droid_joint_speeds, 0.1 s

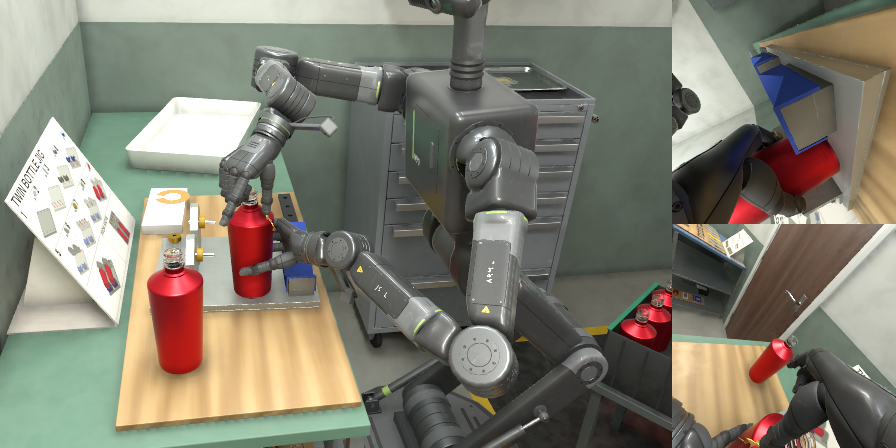R joints 102 13 -85 104 60 -63 56, 458 137 225, 15 14 -98, 70 68 20, 72, tips 14 -12 123, 15 106 124, 6 44 74, -10 40 66, -22 39 59. L joints 26 47 -46 132 21 -33 -52, 452 75 98, 95 -13 -30, 14 99 3, 70, tips 16 -4 125, 21 -90 128, 4 -86 126, -13 -90 121, -27 -101 104. Torso joints 249. Base. Camera 554 1194 762, -21 -86 -46, -98 21 5

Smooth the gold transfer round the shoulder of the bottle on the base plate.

[0.05, -0.03, 0.04, -0.02, 0.06, -0.04, 0.00, 0.25, 0.000, 0.000, 0.000, 0.000, 0.000, 0.000, 0.000, 0.000, 0.000, 0.000, 0.000, 0.000, 0.000, 0.000, 0.000, 0.00, 0.00, 0.00, 0.00, 0.00, 0.01, 0.00, 0.43, 0.000, 0.000, 0.000, 0.000, 0.000, 0.000, 0.000, 0.000, 0.000, 0.000, 0.000, 0.000, 0.000, 0.000, 0.000, 0.001, 0.000, 0.000, 0.00]
